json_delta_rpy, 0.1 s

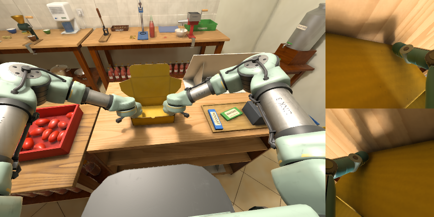R 602 -93 867, 60 2 -80, -35 91 -24, 9, tips 0 -27 147, 5 1 145, -5 -3 145. L 604 99 864, 60 -5 -80, 36 91 22, 12, tips 0 28 146, 1 4 146, -9 4 149. Base. Camera 102 -7 1411, 68 -7 -73, -9 -100 0

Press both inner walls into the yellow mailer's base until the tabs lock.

{"right": {"position": {"x": -0.3, "y": -0.1, "z": 1.6}, "rotation": {"roll": -0.3, "pitch": 2.1, "yaw": -0.5}, "grip": 0.00}, "left": {"position": {"x": -0.3, "y": 0.1, "z": 1.6}, "rotation": {"roll": -0.3, "pitch": 2.0, "yaw": 0.5}, "grip": 0.10}}
